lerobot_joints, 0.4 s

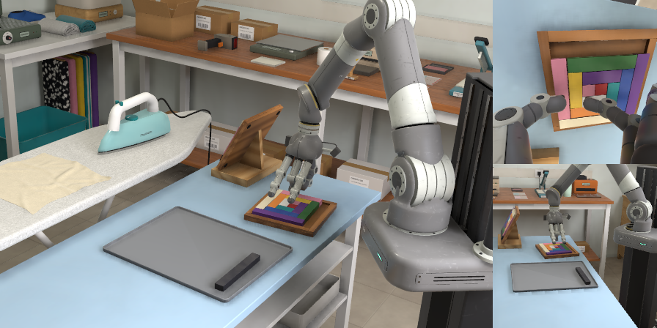R joints 79 29 7 112 -9 50 -142, 234 -447 835, 9 11 -99, 59 79 14, 25, tips 0 -25 158, 30 122 159, 0 23 160, -30 125 157. Torso joints 686. Base. Camera 654 1381 1698, -13 -91 -39, -99 12 5
{"j1.pos": 78.7, "j2.pos": 29.3, "j3.pos": 7.5, "j4.pos": 112.1, "j5.pos": -9.0, "j6.pos": 50.5, "j7.pos": -141.7, "grip.pos": 16, "thumb_x.pos": 0.0, "thumb_y.pos": -25.1, "thumb_z.pos": 157.9, "index_x.pos": 30.3, "index_y.pos": 122.0, "index_z.pos": 159.4, "middle_x.pos": 0.0, "middle_y.pos": 22.7, "middle_z.pos": 160.1, "ring_x.pos": -30.3, "ring_y.pos": 124.5, "ring_z.pos": 157.1, "t1.pos": 686.4, "forward.pos": 0.0, "left.pos": 0.0, "turn_left.pos": 0.0}

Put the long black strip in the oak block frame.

{"j1.pos": 67.6, "j2.pos": 20.6, "j3.pos": 5.6, "j4.pos": 125.8, "j5.pos": 0.4, "j6.pos": 40.3, "j7.pos": -112.7, "grip.pos": 16, "thumb_x.pos": 0.0, "thumb_y.pos": -25.0, "thumb_z.pos": 157.9, "index_x.pos": 30.3, "index_y.pos": 125.8, "index_z.pos": 155.7, "middle_x.pos": 0.0, "middle_y.pos": 22.9, "middle_z.pos": 159.8, "ring_x.pos": -30.3, "ring_y.pos": 124.0, "ring_z.pos": 157.7, "t1.pos": 686.3, "forward.pos": 0.3, "left.pos": 0.0, "turn_left.pos": 0.0}
